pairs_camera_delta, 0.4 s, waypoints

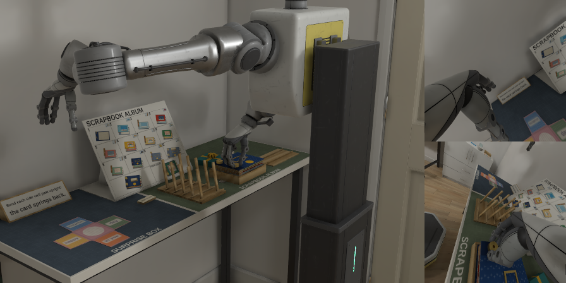R 89 80 2133, 1 96 28, -90 13 -42, 18, tips 16 33 134, 26 67 135, 7 68 135, -11 46 60. L -437 -55 1661, -1 96 29, 79 18 -59, 104, tips 9 10 133, 25 -112 135, 6 -113 135, -11 -113 131. Base. Camera 766, 0 -96 -29

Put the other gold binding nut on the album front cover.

R: position x=+0 y=+1 z=+0 rotation rx=+0.8 ry=+51.9 rz=+16.1 grip=-14 thumb thumb_x=-2 thumb_y=+11 thumb_z=-3 index index_x=-1 index_y=-6 index_z=-2 middle middle_x=+0 middle_y=-4 middle_z=-1 ring ring_x=+0 ring_y=+0 ring_z=+0 | L: position x=+0 y=+0 z=+0 | base forward=+0 left=+0 turn_left=+0.0
